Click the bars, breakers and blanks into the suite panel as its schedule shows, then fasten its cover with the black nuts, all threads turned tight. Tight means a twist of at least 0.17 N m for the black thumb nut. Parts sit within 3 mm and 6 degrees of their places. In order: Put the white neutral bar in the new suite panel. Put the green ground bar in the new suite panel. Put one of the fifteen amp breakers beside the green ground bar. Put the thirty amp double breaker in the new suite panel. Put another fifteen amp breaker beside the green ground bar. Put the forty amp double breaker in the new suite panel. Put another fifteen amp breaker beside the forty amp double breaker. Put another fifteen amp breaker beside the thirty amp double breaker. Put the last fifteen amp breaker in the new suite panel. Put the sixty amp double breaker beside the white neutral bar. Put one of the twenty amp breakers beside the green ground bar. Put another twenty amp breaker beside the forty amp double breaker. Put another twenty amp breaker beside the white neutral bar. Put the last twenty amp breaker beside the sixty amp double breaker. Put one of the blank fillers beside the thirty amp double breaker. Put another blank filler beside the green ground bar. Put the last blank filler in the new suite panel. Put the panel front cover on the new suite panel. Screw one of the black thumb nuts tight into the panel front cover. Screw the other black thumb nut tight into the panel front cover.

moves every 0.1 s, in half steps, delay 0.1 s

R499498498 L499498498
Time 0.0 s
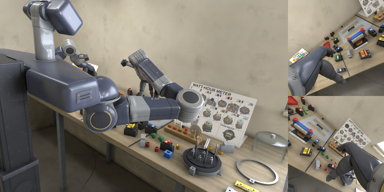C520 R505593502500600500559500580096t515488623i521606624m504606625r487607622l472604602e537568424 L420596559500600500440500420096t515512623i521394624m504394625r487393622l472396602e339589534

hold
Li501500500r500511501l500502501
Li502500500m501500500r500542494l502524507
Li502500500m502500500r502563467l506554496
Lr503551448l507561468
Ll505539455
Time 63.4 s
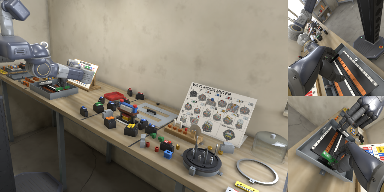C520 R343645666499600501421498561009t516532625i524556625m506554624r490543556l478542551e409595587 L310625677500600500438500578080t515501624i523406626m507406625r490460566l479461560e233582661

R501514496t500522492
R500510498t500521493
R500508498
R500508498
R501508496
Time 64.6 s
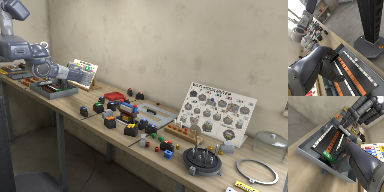C520 R343649666498600501421498561009t515531625i523556625m504553624r490543556l478542551e408598587 L310625677500600500438500578080t515501624i523406626m507406625r490460566l479461560e233582661

R501500496
R501494496500498500500
R500492498502492500500
R501492496502486500500
R499494496500484498500e494492509
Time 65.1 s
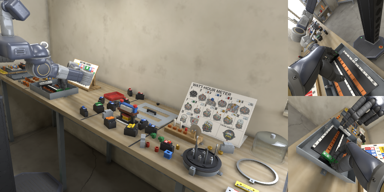C520 R343648666498600502419498559009t515531625i523556625m505554624r490543556l478542551e408598587 L310626677500600500438500578080t515501624i523406626m507406625r490460566l479461560e233582661

R499498498500486498500
hold
R501502496
R501504496
R501506496
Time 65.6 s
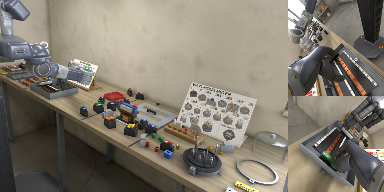C520 R343648666499600502414498551009t515531625i523556625m505554624r490543556l478542551e407597588 L310625677500600500438500578080t515501624i523406626m507406625r490460566l479461560e233582661

R500506498
R500508498t498521492i500494498m500489494
R500508498
R502508499
hold
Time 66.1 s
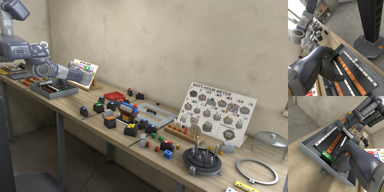C520 R343650666499600502414498551009t515532624i524557625m507554624r490543556l478542551e406598588 L310625677500600500438500578080t515501624i523406626m507406625r490460566l479461560e233582661

hold
hold
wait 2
R501496496
R501488496
R502486499497502503500
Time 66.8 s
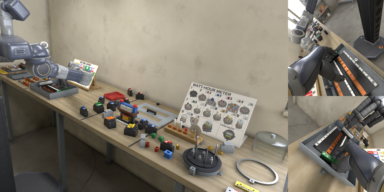C520 R343649666499600502414498551009t515532624i524557625m507554624r490543556l478542551e406598588 L310626677500600500438500578080t515501624i523406626m507406625r490460566l479461560e233582661

R504488499492504508500
R503494497492504508500
R501500496494502507500
R500502498t501520494
R500502498498500500500
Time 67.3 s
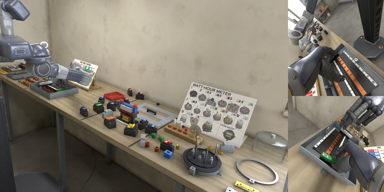C520 R343648666493600496415496553009t514532624i524556625m507555625r490543556l478542551e406598588 L310625677500600500438500578080t515501624i523406626m507406625r490460566l479461560e233582661

R499504498
R500506498500500500500
R501508496
R501510496
R501512496
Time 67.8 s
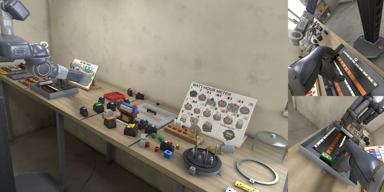C520 R343649666493600496415497553009t514532624i524556625m507555624r490543556l478542551e405599588 L310625677500600500438500578080t515501624i523406626m507406625r490460566l479461560e233582661

R501514496
hold
Rt501521493
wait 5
R501502496t502521493
R501494496500502500500e504492501
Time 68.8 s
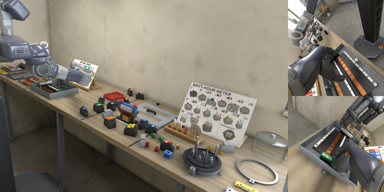C520 R343649666493600496415497553009t514532624i524556625m507555624r490543556l478542551e405599588 L310625677500600500438500578080t515501624i523406626m507406625r490460566l479461560e233582661

R499492498500506500500
R497492495502512500500
R498494493502512500500
R501498496500510500500
R500500498
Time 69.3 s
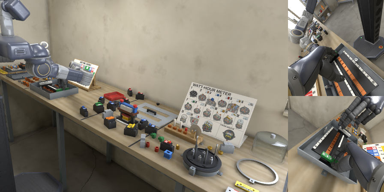C520 R343648666493600497420496560009t515532625i524556625m507555624r490543556l478542551e407598587 L310625677500600500438500578080t515501624i523406626m507406625r490460566l479461560e233582661

R500502498500502500500
R500504498
R501506496t502522492
R499508496
R499508496
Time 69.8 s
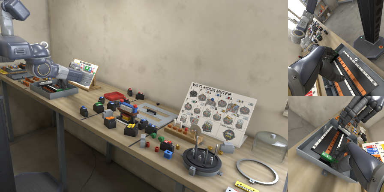C520 R343649666493600497421497561009t515532624i524556625m507555624r490543556l478542551e407598587 L310625677500600500438500578080t515501624i523406626m507406625r490460566l479461560e233582661

R499508496
R497508495
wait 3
Rt503521493m498487494
hold
hold
R499498496
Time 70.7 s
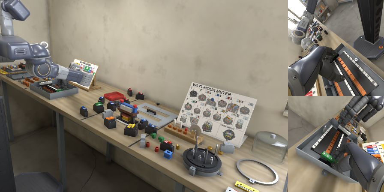C520 R343650667493600497421496561009t515532624i524556625m507555625r490543556l478542551e407599587 L311625677500600500438500578080t515501624i523406626m507406625r490460566l479461560e233582661

R501488496
R501486494505498497500
R502490492510496494500
R502496492510496492500
R501498496508496494500e504490501
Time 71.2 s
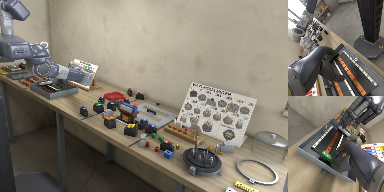C520 R343648666496600501420496559009t517532625i524557625m507554625r490543556l478542551e408598586 L310625677500600500438500578080t515501624i523406626m507406625r490460566l479461560e233582661

R500500498
R500502498
R500504498
R501506496
R501508496
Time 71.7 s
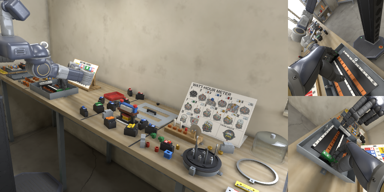C520 R343649666498600503419497558009t517532625i524557625m507554625r490543556l478542551e409597586 L310625677500600500438500578080t515501624i523406626m507406625r490460566l479461560e233582661

R501510496
R501512496
R501514496
R501514496
R501514496
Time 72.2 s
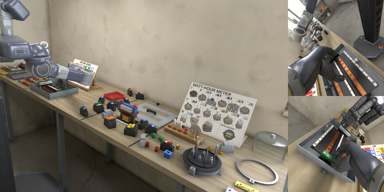C520 R343649666498600504419496558009t517532625i524557625m507554625r490543556l478542551e409598586 L310625677500600500438500578080t515501624i523406626m507406625r490460566l479461560e233582661

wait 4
Rt500521493i499495499
hold
hold
R501504496
R501494496
R499492496500496500500
R499492496502492499500i498493497
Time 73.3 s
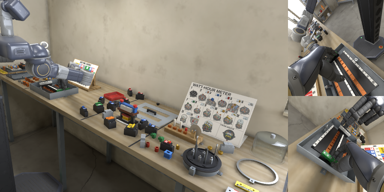C520 R343649666498600503419497558009t517532624i524557626m507554625r490543556l478542551e409598586 L310626677500600500438500578080t515501624i523406626m507406625r490460566l479461560e233583661

R500494494502490499500
R500498494500492500500
R499502496500496500500
R500504498
R500504498
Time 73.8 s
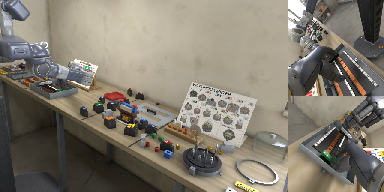C520 R343648666499600504415497553009t517532625i524557625m507554625r490543556l478542551e408598587 L310625677500600500438500578080t515501624i523406626m507406625r490460566l479461560e233582661

R500506498
R499506498t499521492i499494498
R499508496
R501508496
R501506496
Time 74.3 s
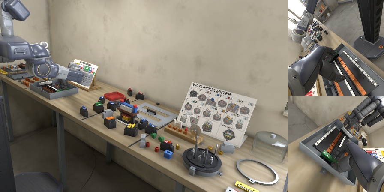C520 R343650666499600504415497553009t516532624i524557625m507555625r490543556l478542551e408599587 L310625677500600500438500578080t515501624i523406626m507406625r490460566l479461560e233582661

hold
hold
R501508496t501530487i498488496m497483490r500499501l500500501
R501514496t503539480i497483493m497478486
R501520496t503540480
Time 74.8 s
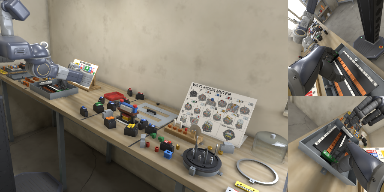C520 R343651666498600504415497553008t516533624i524557625m508554625r490543556l478542551e408599586 L310625677500600500438500578080t515501624i523406626m507406625r490460566l479461560e233582661

R501526496t503540479i496485493r500501499l501500500
R501530496t504540479i494481491m498481489e496508501
R501536496
hold
R503532495
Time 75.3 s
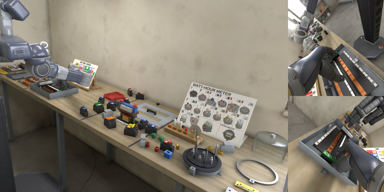C520 R343652666498600505415496553008t516532624i523555625m506553624r490543556l478542551e407600587 L310625677500600500438500578080t515501624i523406626m507406625r490460566l479461560e233583661

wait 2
R503518495
R503506495
R503498497
R503494497
R501492494
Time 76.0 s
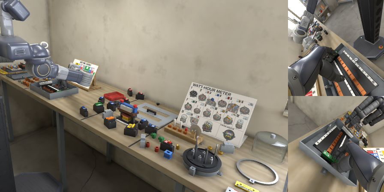C520 R343651666499600504415497552008t516532624i523556625m506554624r490543556l478542551e407599587 L310626677500600500437500578080t515501624i523406626m507406625r490460566l479461560e233583661

hold
R501494496
hold
hold
R501498496
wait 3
Rt502526490i498488495m499488494
R501496496t500505499i500498499m500498499
